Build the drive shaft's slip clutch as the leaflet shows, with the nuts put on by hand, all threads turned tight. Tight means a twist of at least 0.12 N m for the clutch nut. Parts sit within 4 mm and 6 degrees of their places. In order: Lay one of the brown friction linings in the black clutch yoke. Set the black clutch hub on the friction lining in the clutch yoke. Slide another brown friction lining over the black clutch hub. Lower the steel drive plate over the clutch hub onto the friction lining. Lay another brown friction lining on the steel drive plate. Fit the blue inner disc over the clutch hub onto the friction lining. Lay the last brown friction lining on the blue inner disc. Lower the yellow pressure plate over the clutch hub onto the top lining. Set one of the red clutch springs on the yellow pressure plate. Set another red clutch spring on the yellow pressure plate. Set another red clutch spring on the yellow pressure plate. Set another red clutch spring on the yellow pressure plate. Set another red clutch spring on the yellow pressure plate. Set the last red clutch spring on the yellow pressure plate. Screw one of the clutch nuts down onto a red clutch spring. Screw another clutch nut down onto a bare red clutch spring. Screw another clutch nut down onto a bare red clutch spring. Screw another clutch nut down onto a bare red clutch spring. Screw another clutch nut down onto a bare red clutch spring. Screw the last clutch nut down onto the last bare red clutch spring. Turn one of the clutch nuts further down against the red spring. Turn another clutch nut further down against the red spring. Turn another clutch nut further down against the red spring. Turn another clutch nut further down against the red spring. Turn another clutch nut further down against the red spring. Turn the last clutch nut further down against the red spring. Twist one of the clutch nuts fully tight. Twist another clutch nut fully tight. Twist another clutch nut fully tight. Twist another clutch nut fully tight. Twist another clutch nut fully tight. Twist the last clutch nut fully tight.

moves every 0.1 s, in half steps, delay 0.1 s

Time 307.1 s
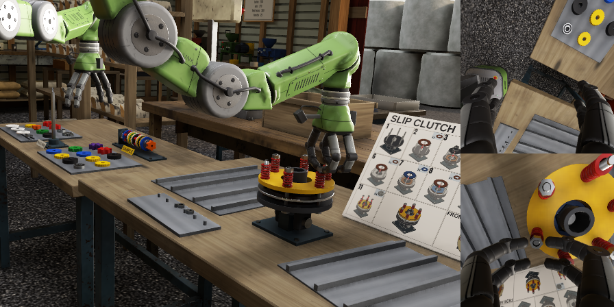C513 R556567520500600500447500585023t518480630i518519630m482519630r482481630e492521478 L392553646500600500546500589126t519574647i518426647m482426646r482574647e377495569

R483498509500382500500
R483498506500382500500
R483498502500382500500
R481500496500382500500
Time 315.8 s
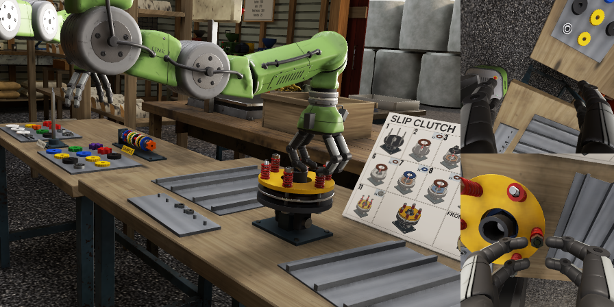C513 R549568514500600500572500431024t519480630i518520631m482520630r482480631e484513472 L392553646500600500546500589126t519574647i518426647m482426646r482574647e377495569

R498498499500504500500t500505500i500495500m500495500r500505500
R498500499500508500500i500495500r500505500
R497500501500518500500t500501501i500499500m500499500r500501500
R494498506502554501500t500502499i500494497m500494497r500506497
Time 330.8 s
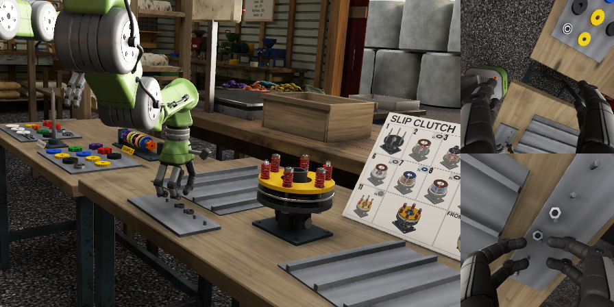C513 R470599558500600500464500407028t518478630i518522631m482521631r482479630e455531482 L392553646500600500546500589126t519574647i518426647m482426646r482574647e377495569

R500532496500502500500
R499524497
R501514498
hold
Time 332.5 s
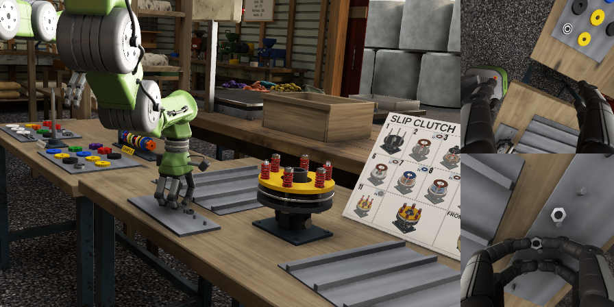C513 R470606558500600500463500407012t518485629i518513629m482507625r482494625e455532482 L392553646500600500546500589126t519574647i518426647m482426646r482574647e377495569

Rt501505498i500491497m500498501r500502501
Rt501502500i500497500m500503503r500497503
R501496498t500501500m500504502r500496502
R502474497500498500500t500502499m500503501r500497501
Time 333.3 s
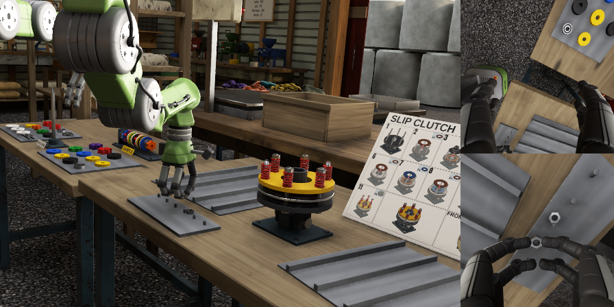C513 R474595555500600501474501404013t519485630i518514631m482510628r482491629e456530478 L392553646501600500546500589126t519574647i518426647m482426646r482574647e377495569

R566432452498448499500
R567432451498446499500
R567434451497446501500
R569434452497446501500
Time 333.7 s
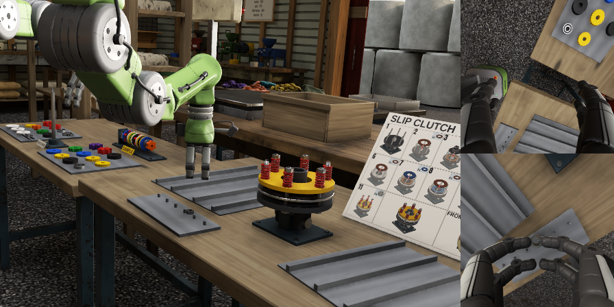C513 R487580545500600501512501401013t519485630i518514631m482510628r482491629e459525473 L392553646500600500546500589126t519574647i518426647m482426646r482574647e377495569

R567434451498446499500
R568436449498444499500
R571442448498442499500
R577458445498438499500
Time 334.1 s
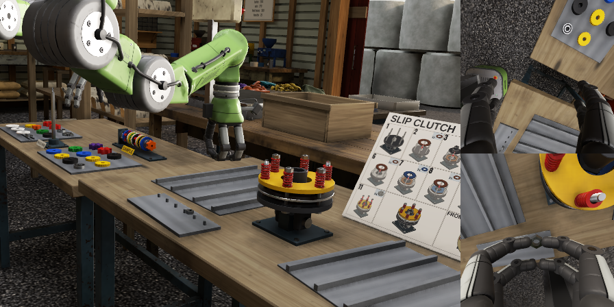C513 R502566536500600501551501414013t519485630i518514631m482510628r482491629e462517470 L392553646500600500546500589126t519574647i518426647m482426646r482574647e377495569

R578476443498436499500
R569490452498444499500
R552496461498456499500
R529498477498476499500
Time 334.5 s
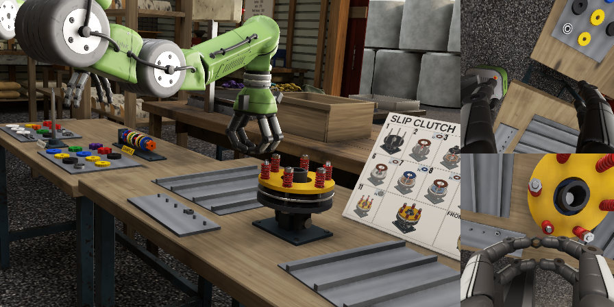C513 R518561525500600501582500443013t519485630i518514631m482510628r482491629e467512468 L392553646500600500546500589126t519574647i518426647m482426646r482574647e377495569

R509500492500492500500
R499500497
hold
Ri501495497
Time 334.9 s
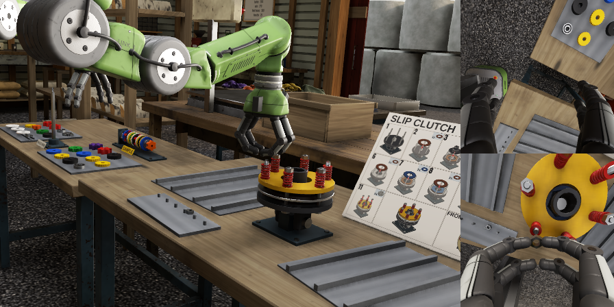C513 R520561524500600500586500449013t519485630i518514631m482510628r482491629e467512468 L392553646500600500546500589126t519574647i518426647m482426646r482574647e377495569

hold
Ri501495497
Ri501496498
hold
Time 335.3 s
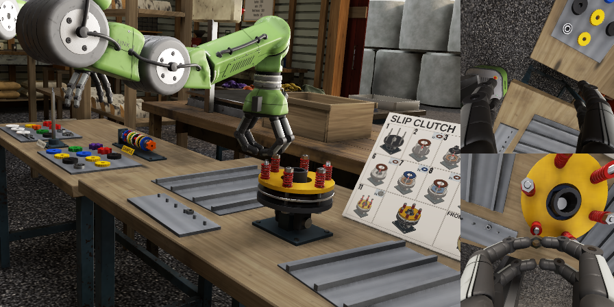C513 R520561524500600500586500449013t519484630i518513630m482510628r482491629e467512468 L392553646500600500546500589126t519574647i518426647m482426646r482574647e377495569

R502506504i501496498
R505512507i501496498
R504512505498500499500i501496498
R502508504i501496498
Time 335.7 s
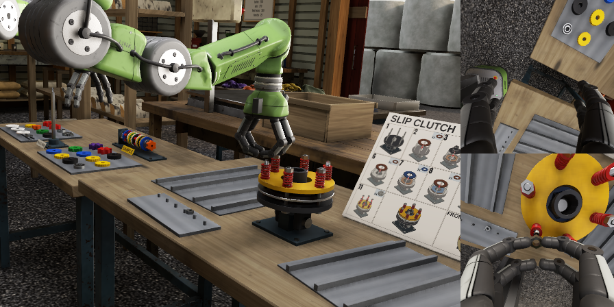C513 R521563525500600500586500449013t519484630i518513630m482510628r482491629e468513470 L392553646500600500546500589126t519574647i518426647m482426646r482574647e377495569

R502508501i502496498
R501508498i502496498
R499508497i502496498
R499510497i502496498
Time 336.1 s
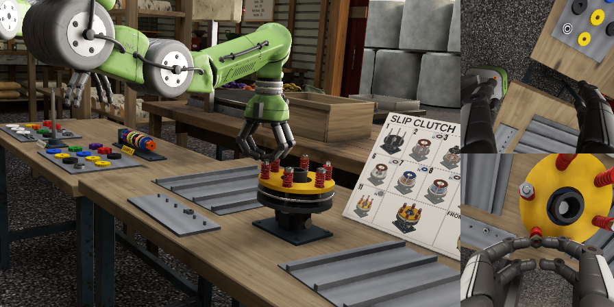C513 R521565525500600499586499449013t519484630i518514630m482510628r482491629e468514470 L392553646500600500546500589126t519574647i518426647m482426646r482574647e377495569

R499510497i502496498
R499508497i502496498
R498504499502504501500i502496498
R496500500500516500500i502496498
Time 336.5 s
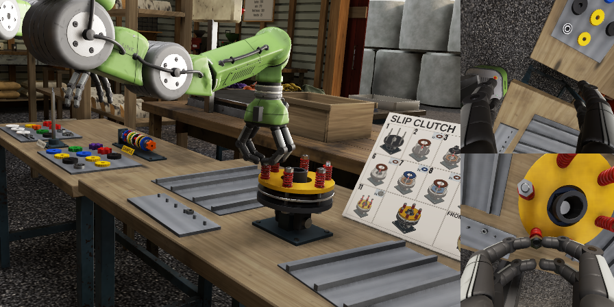C513 R521567525500600500586500448013t519485630i518514630m482510628r482491629e468514470 L392553646500600500546500589126t519574647i518426647m482426646r482574647e377495569

R492500502500552500500i502496498
R489500507500590500500i502495498
R489500512500608500500i502495498
R492500514500612500500i502495498
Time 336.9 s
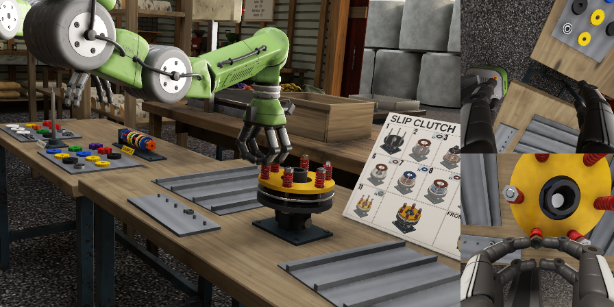C513 R520567527500600500553500415013t519485630i518514630m482510628r482491629e468517471 L392553646500600500546500589126t519574647i518426647m482426646r482574647e377495569

R496500516501612498500i502495498
R498500515501612498500i502495498
R503500515502612501500i502495498
R508500514502612501500i502495498
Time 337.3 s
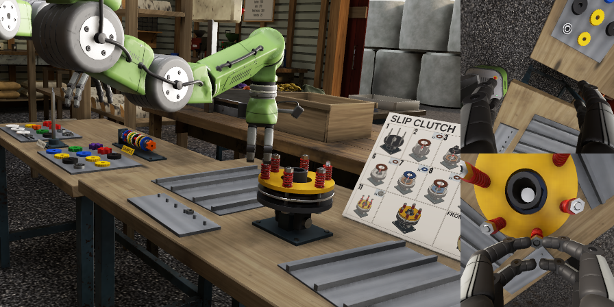C513 R519567530501600500472500404013t519485630i518514630m482510628r482491629e469521473 L392553646500600500546500589126t519574647i518426647m482426646r482574647e377495569

R510498510500612500500i502495498
R513498510500612500500i502495498
R515500506500612500500i502495498
R517500503500612500500i502495498
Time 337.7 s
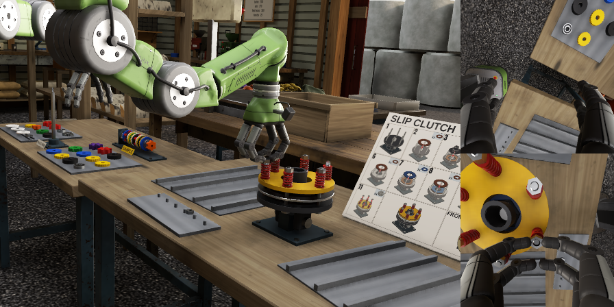C513 R521567533500600500410500457013t519485630i518514630m482510628r482491629e472523477 L392553646500600500546500589126t519574647i518426647m482426646r482574647e377495569

R516500500501612498500i502495498
R516500496501612498500i502495498
R517500491502612501500i502495498
R516500488502612501500i502495498
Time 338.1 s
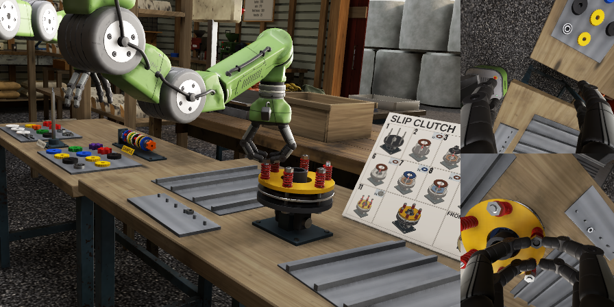C513 R525567533500600500408500539013t519485630i518514630m482510628r482491629e475526478 L392553646500600500546500589126t519574647i518426647m482426646r482574647e377495569

R512500486500610500500i502495498
R510500483500610500500i502495498
R506500481500612500500i502495498
R502500480500612500500i502495498
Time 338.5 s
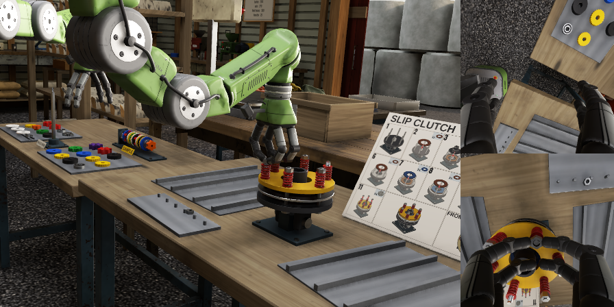C513 R527567531500600500467500594013t519485630i518514630m482510628r482491629e476529477 L392553646500600500546500589126t519574647i518426647m482426646r482574647e377495569

R499500481500612500500i502495498
R495500481500612500500i502495498
R492498482501610498500i502495498
R488498484501610498500i502495498
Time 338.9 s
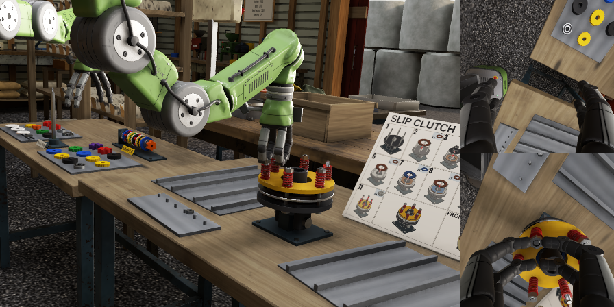C513 R527567527500600500549500587013t519485630i518514630m482510628r482491629e475532475 L392553646500600500546500589126t519574647i518426647m482426646r482574647e377495569

R485500487500610500500i502495498
R485500489500604500500i502495498
R491498492500566500500i502495498
Ri502495498
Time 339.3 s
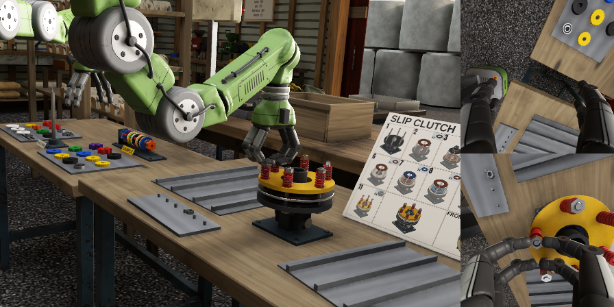C513 R525567525501600500596499529013t519485630i518514630m482510628r482491629e473533474 L392553646500600500546500589126t519574647i518426647m482426646r482574647e377495569

Ri502495498
R499500497i502495498
Ri502495498
Rt500502500i502496499
R499498497500494500500t500501500i501499500
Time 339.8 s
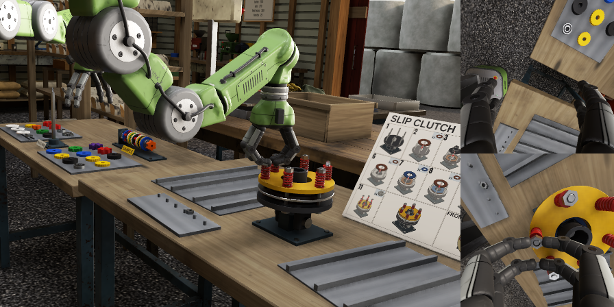C513 R525567525501600500597500525013t519485630i518514630m482510628r482491629e473533474 L392553646500600500546500589126t519574647i518426647m482426646r482574647e377495569

R501498498500480500500t500499500i500501500
R506500501500442500500t500498500i500501500m500502500r500498500
R513500505500404500500t500497500i500502500m500503500r500497500
R513498510499388502500t500497500i500502500m500504500r500496500
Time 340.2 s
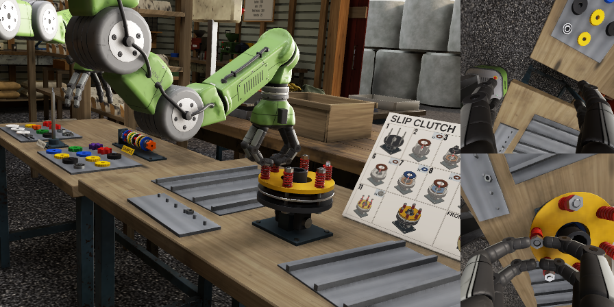C513 R526568525500600500585500553016t519483630i518516631m482511628r482490629e474532475 L392553646500600500546500589126t519574647i518426647m482426646r482574647e377495569

R509498512500386500500t500496500i500504500m500506501r500493501
R505498515500384500500m500506501r500493501
R503498515500384500500t500499500m500505501r500494501
R499498513500384500500m500503501r500497501
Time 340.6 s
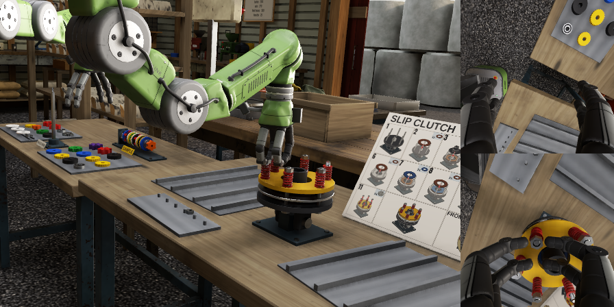C513 R528568529500600499514501599024t519479630i518520631m482517629r482483629e476528477 L392553646500600500546500589126t519574647i518426647m482426646r482574647e377495569

R495498513500384500500m500502501r500498501
R492498514500384500500
R490498513500384500500
R486498508500384500500
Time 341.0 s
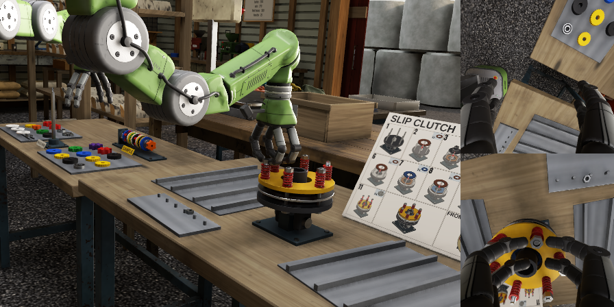C513 R527567532501600500434501575024t519480630i518520631m482519630r482481630e475525478 L392553646500600500546500589126t519574647i518426647m482426646r482574647e377495569

R484498504499384502500
R483498502499384502500
R482500499500384500500
R482500495502386501500
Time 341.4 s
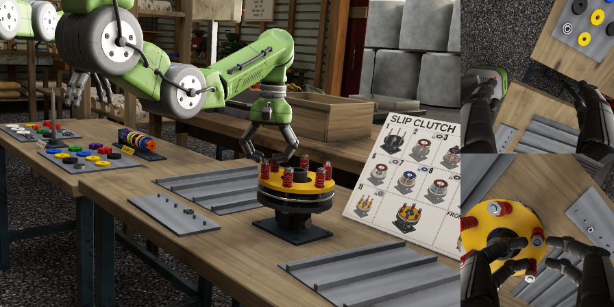C513 R523567534500600499400500497024t519480630i518520631m482519630r482480630e473522477 L392553646500600500546500589126t519574647i518426647m482426646r482574647e377495569

R483498490500386500500
R485498487500384500500
R488498484500384500500
R491498483500384500500
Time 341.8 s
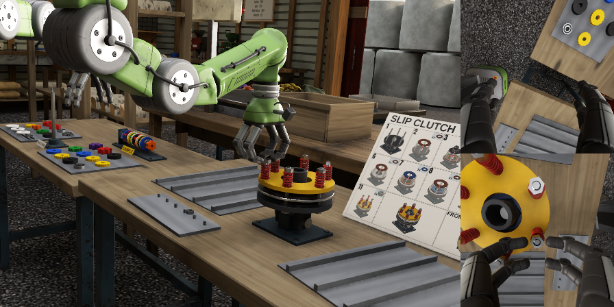C513 R520567532500600500438500422024t519480630i518520631m482519630r482480630e470520474 L392553646500600500546500589126t519574647i518426647m482426646r482574647e377495569

R495500481500384500500
R497500480499384502500
R502498480499384502500
R506498481500384500500
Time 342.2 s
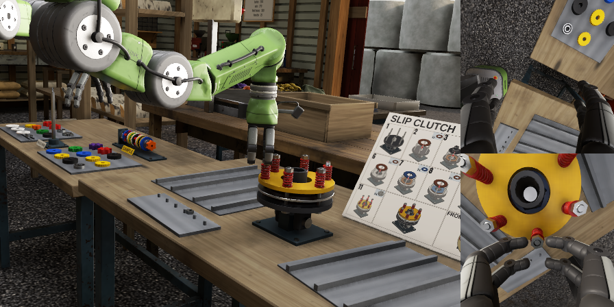C513 R519567528500600500519500402024t519480630i518520631m482519630r482480630e468516471 L392553646500600500546500589126t519574647i518426647m482426646r482574647e377495569

R507500483500392500500
R506500490500432500500
hold
hold
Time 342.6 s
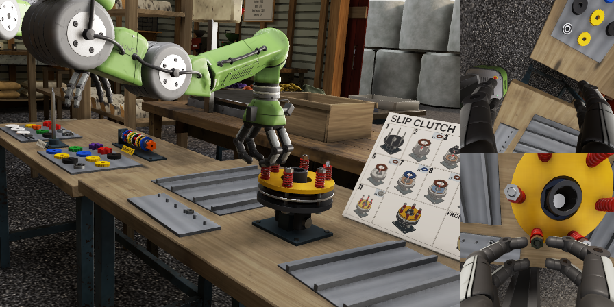C513 R520567526500600500573500432024t519480630i518520631m482519630r482480630e468514470 L392553646500600500546500589126t519574647i518426647m482426646r482574647e377495569

R499498497500500500500
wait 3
R499500497
hold
R498500496
hold
